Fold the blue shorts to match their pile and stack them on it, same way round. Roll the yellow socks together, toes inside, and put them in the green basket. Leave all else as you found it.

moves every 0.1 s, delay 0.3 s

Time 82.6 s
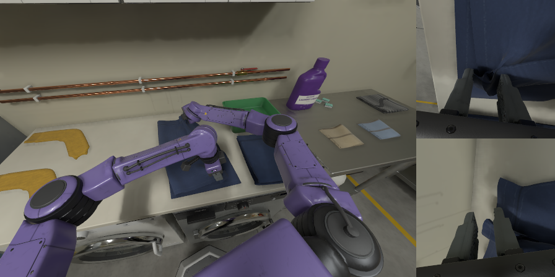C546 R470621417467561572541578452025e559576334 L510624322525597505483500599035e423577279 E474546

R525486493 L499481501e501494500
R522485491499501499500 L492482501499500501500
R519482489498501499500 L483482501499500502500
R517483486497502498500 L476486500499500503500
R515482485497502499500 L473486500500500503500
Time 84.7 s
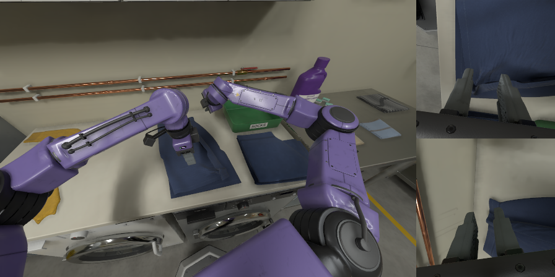C546 R497596399476571567540570440025e585564325 L484600324514599503483500598035e410560273 E474546

R501508468484507497529 L487510503500500497500
R502508463481508496500 L485511503501500497500
R502509461480509496500 L484512503501500497500
R502509461479509496500 L484513503501500496500
R502509460480509496500 L485512504
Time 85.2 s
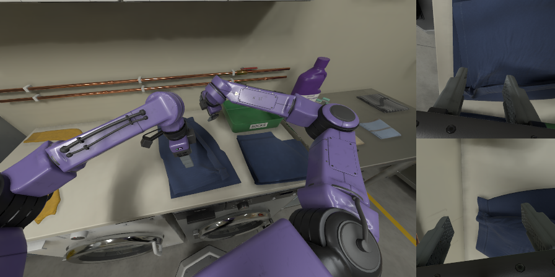C546 R498598391482580557537559428094e583561325 L481603325517599503483500598050e406565272 E474546

R502509461480508497500 L485512504500501496500
R500509461480508497500 L485513504501501497500
R495514463482507497500e489503505 L486517502501500496500e486520492
R488520466484507497500 L488520501501500495500e486522491
R483525468486506497500 L488523500501500494500e487525490
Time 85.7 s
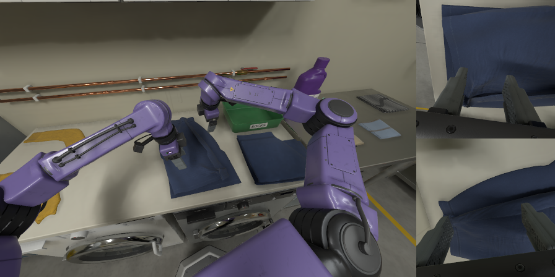C546 R498602373492594532529533410094e580558326 L474609326522597503483500599050e400571269 E474546

R482525469486506498500 L489524501501500494500e487522489
R482525469487505498500 L489524500501500495500e489523489
R483527471488505498500 L491524500501500495500
R483530478 L494523500
R484533486 L497524500
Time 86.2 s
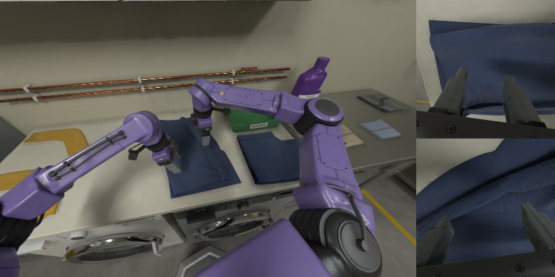C546 R493611358498600509520509402094e573561329 L469618327530595505484500599050e394581264 E474546

R488530493499500500500 L499523500
R493524497 L500519500
R497514499 L500512500
hold
hold
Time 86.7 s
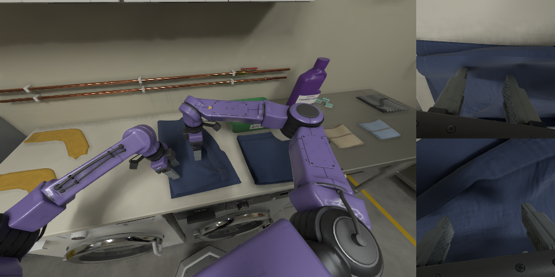C546 R486624351500600500517500401094e568566332 L467628327533594505484500599050e393587262 E474546

R500500500
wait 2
R501503500 L500501500
R501507500
R502511501 L500502500
R502511501 L500502500
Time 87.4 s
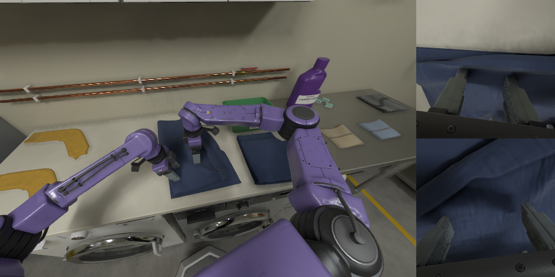C546 R485627351500600500517500401094e567568332 L466631327533594506483500599050e392588262 E474546

L500502500
R501503500
hold
L500501500
hold
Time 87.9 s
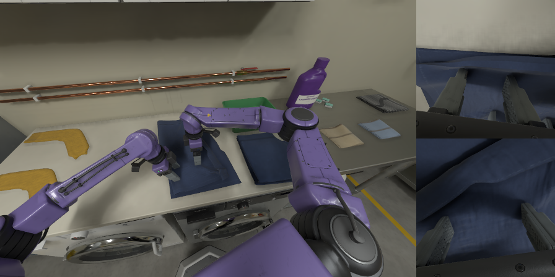C546 R486631351500600500517500401094e567570332 L466631327533594506483500599050e392588262 E474546

hold
R502500500
R506500501
R512500502
R517500503
R520500503
R521500503
R521500503
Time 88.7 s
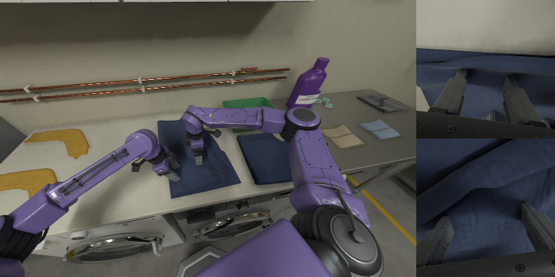C546 R489631351500600500517500401094e571570331 L467632327533594506483500599050e393588262 E474546

R522500504
R522500504
R522499504
R521499504
R521499504
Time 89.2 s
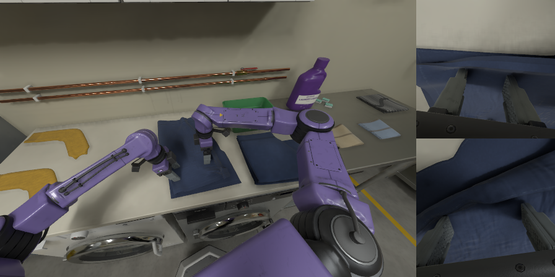C546 R498631353500600500517500401094e579570329 L467632327533594506483500599050e393588262 E474546

R521500504
R521500504
R521500504
R521499504
R521498504
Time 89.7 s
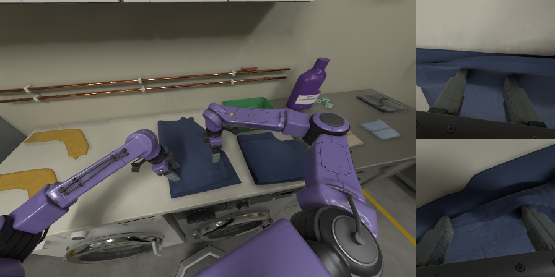C546 R507631354500600500517500401094e585570326 L466632327533594506483500599050e393588262 E474546

R521497504
R519494503
R516491503
R512486502
R508482502
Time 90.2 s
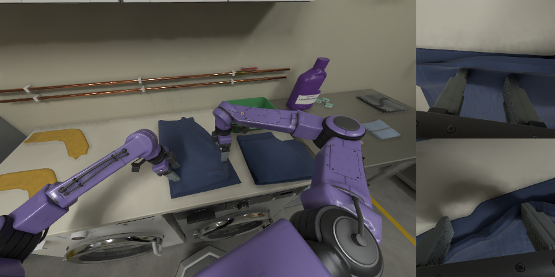C546 R516630356500600500517500401094e593570321 L466632327533594506483500599050e392588262 E474546

R507480501
R506480501
R506483501
R504486501
R503491501
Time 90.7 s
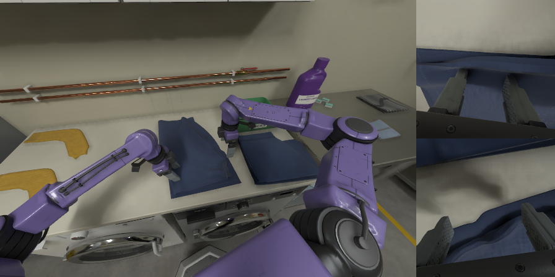C546 R522623357500600500517500401094e597568318 L466632327533594506483500599050e393588262 E474546

hold
hold
hold
R496500494499500500460
R492499488499500500460
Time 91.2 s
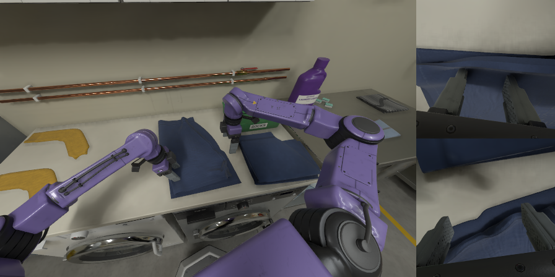C546 R523618357500600500517500401094e597567318 L466632327533594506483500599050e393588262 E474546

R486498478500500500460
R482497472500499500476e496501503
R479497468e493501505
R479499467
R480503467
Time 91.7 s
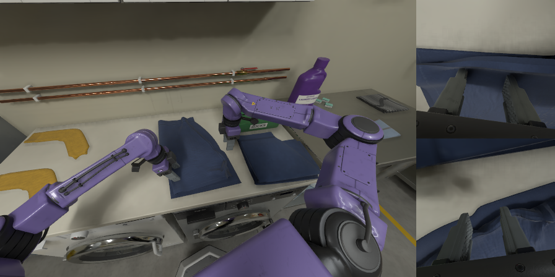C546 R521618353500600500517500401033e597567318 L466632327533594506483500599050e392588262 E474546

R482508467
R483512467
R484515469
R487521475
R491526482
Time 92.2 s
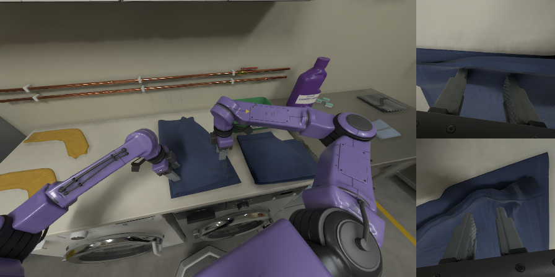C546 R512618339500600500517500402030e594566320 L467631327533594506483500599050e393588262 E474546

R496526489
R499522494
R500513498
R500506500
hold
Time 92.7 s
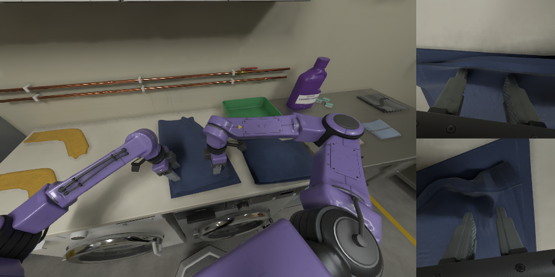C546 R507627329500600500517500402030e590569323 L467631327533594506483500599050e393588262 E474546

hold
hold
R504500499
R508500499
R514501498
R519501498500501500500
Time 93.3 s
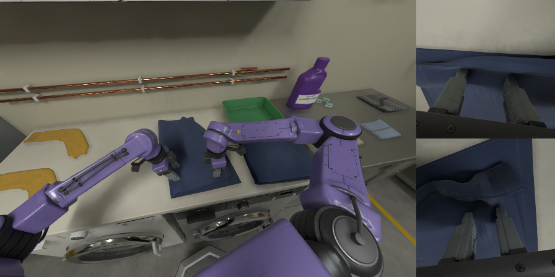C546 R507631328500600500518500402030e591570323 L466631327533594506483500599050e392588262 E474546

R522501497
R522501496
R522500496
R522500496
R522500496
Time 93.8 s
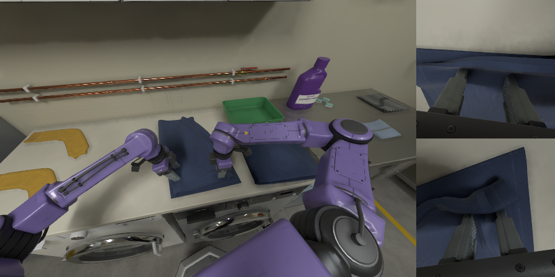C546 R513631327500600500517500401030e597571319 L467631327533594506483500599050e393588262 E474546

R522500496
R521500496
R521499496
R521498497
R519495499
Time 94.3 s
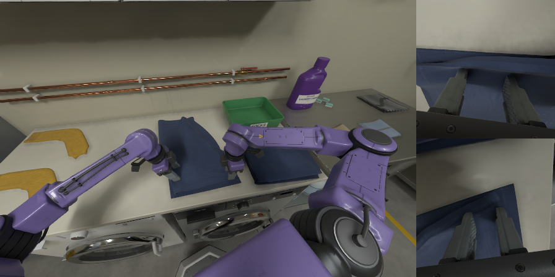C546 R523631325500600500517500401030e606573310 L466631327533594506483500599050e392588262 E474546

R514490501
R509484503
R505480504
R504479504
R503482504
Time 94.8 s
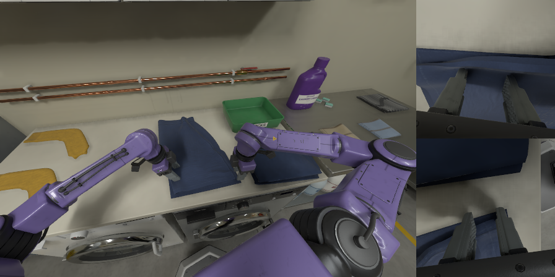C546 R532629324500600500517500401030e612574302 L466631327533594506483500599050e392588262 E474546

R503487503
R502492502
hold
hold
hold
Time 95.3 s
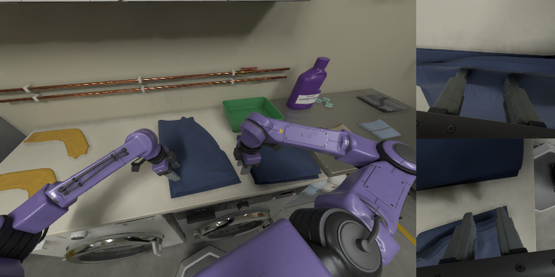C546 R534621326500600500517500401030e613574301 L466631327533594506483500599050e392588262 E474546

R493499507502499501478
R485496515504499501500
R475492526506498502500
R467490534508497502500
R463488539509496503500
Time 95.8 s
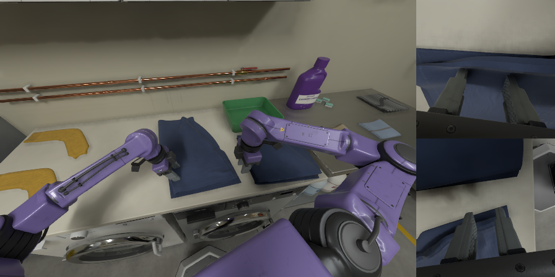C546 R533620327499600501517501402006e612573302 L466631327533594506483500599050e392588262 E474546

R461488540510496503500e470491530
R461487540510496504500
R461488540510497504500
R461487541510497504500
R461488541510497503500
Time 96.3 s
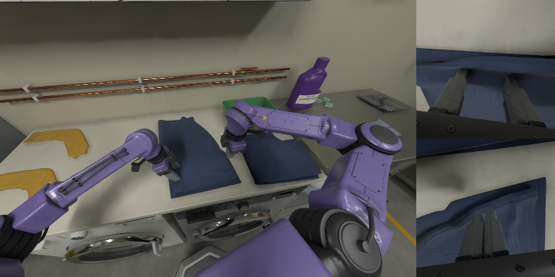C546 R518615342496599513522513403006e600568316 L467631327533594506483500599050e393588262 E474546

R461492540510496503500
R461498540511496504500
R460502540512495504500
R460504541512496504500
R460505541512496504500
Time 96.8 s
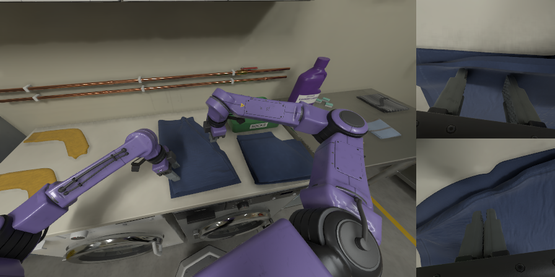C546 R501610360491596526526528408006e586565325 L467631327533594506483500599050e393588262 E474546

R459505541512496504500
R460505540512495504500
R460504540512495504500
R460504540512495505500
R459504540512496505500
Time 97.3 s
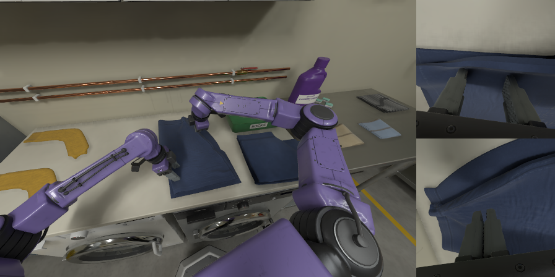C546 R483612378483589542530545416006e571566331 L467631327533594506483500599050e393588262 E474546

R460505541512496504500
R460506540511496504500
R463511539508497503500
R465518537
R469524535
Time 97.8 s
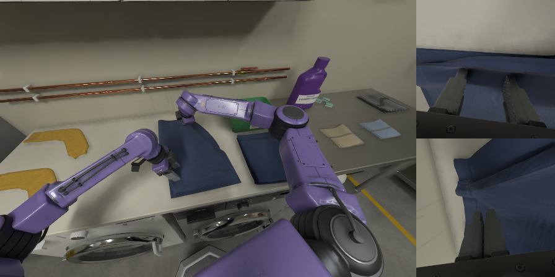C546 R466614396475580555532560427006e555570334 L466631327533594506483500599050e392588262 E474546

R474528531
R484529521501500500500
R494527512
R501518505
hold
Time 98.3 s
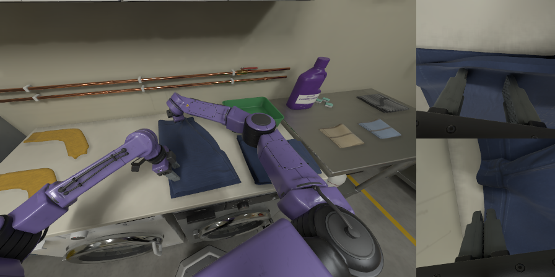C546 R452623412473577558532564430006e534578332 L467631327533594506483500599050e393588262 E474546

hold
hold
hold
hold
hold
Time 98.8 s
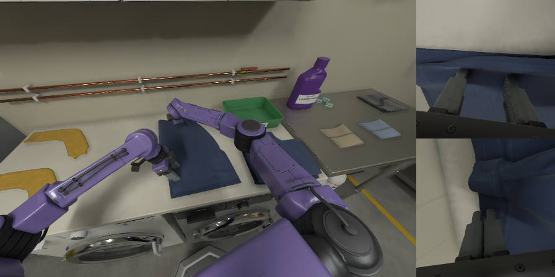C546 R451629414473577558532564431006e533580331 L467631327533594506483500599050e393588262 E474546

hold
R500501501
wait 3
R504501501
R508501501
R514501503
R518501503
R521501504
R522501504
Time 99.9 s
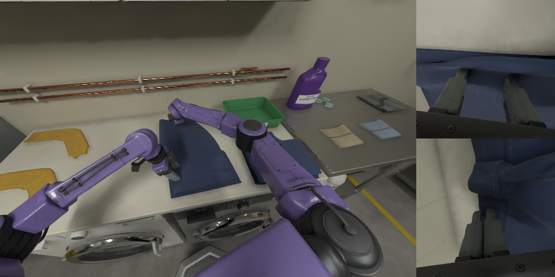C546 R453629414473576558532564431006e534580332 L467631327533594506483500599050e393588262 E474546

R522501504
R521501504
R521501505
R521501505
R521501505
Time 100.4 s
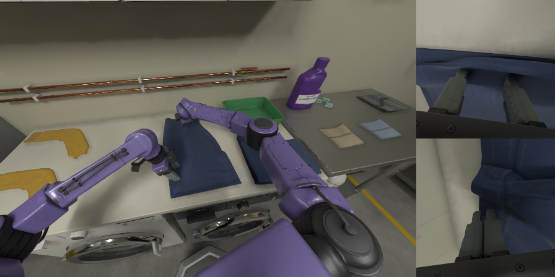C546 R463629415473576558532565431006e545580334 L467631327533594506484500599050e393588262 E474546

R521501505
R521501505
R522501505
R521500505
R521499504
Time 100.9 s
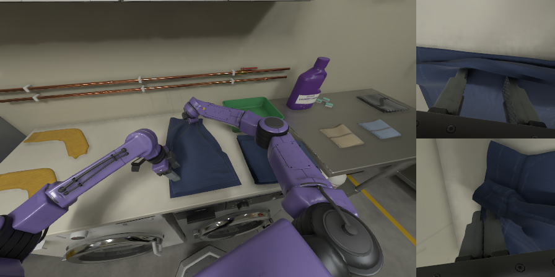C546 R472629417473576558532565431006e553580334 L467631327533594506484500599050e393588262 E474546

R520497504
R519495502
R514491498
R511487493e514497499
R508483491
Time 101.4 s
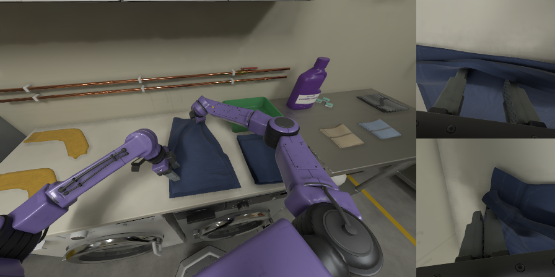C546 R481628419473576558532564431006e560579333 L467631327533594506484500599050e392588262 E474546

R507482490
R507482490
R507484490
R506486491
R505489494
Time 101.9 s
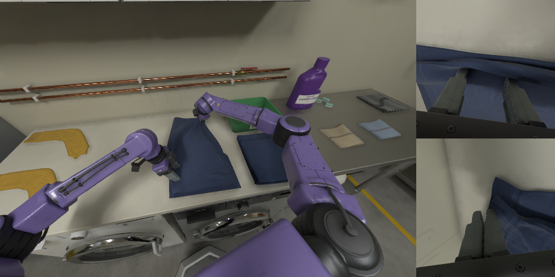C546 R485622415473576558532565431006e567577332 L466631327533594506484500599050e392588262 E474546

R503494496
hold
R500500500
hold
hold
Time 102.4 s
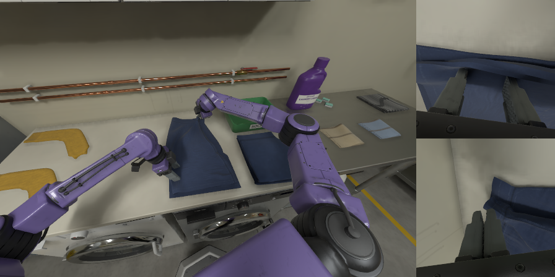C546 R487617412473577558532564431006e571575332 L466631327533594506484500599050e392588262 E474546

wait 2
R504497489496502499540 L499494501
R508495477493503497540 L499488501e500496501
R511492468490504497540 L499482501500499499500e500495501
R511492466489504496538 L500481501
R512491466489504496500 L499481501
R511493468489504496500 L499483502
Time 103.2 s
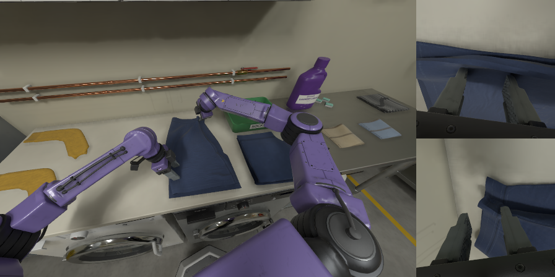C546 R489616406476581554532559426050e573573331 L466628327533594506483500599050e393587262 E474546

R508495478 L499488501
R504498489
hold
R500501500499500500500
hold
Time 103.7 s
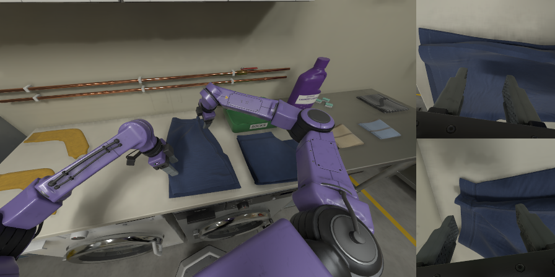C546 R493613395482588544530548417080e576569330 L466622328534594506483500599050e392583263 E474546

hold
hold
hold
R499499500
hold
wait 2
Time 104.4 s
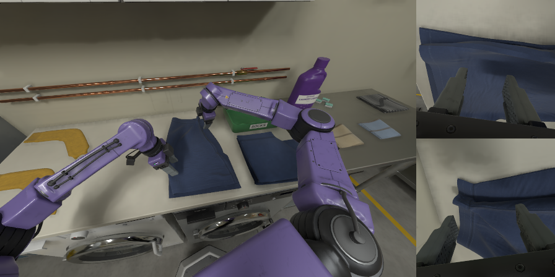C546 R493613395482588544530547417080e576569329 L466622328534594506483500599050e392583262 E474546

R502500492497501499500 L498498504500500501530
R505501483494502498500 L496496508500500502500
R509501471490504496500 L494493514500500503500
R512502464487505496500 L493492518499500504500e511492510
R513501459485506495500 L491491521499500504500e513493511
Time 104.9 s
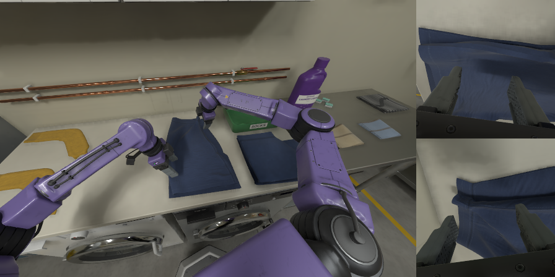C546 R494613392483590541529544415080e577568329 L465621329533594506483500598080e393583263 E474546

R514502457484506495500 L490491522499500504500
R513503457484506494500 L489492524500500504500
R513506457484506495500 L489496525500500505500
R513510458484506495500 L489500527500500505500
R513512460485506495500 L489504529500500505500e523498515
